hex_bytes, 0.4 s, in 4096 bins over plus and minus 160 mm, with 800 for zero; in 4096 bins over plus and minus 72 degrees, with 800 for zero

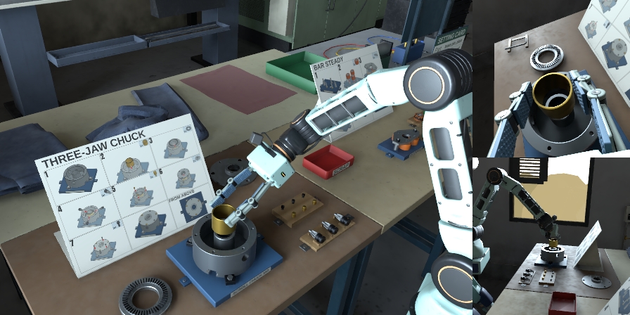R -8 640 747, -70 56 -44, -54 0 84, 59. Camera 805, 1 55 83, 100 -3 0

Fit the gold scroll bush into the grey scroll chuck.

7AB7F782F80780780CAD0
